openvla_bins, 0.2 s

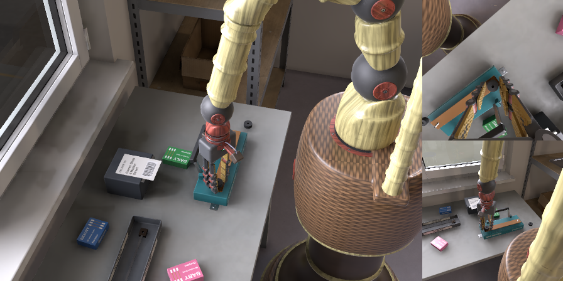R 19 111 1653, 1 69 73, -76 48 -44, 34. Camera 2098, -1 -69 -72

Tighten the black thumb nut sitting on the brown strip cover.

128 128 128 127 66 62 67
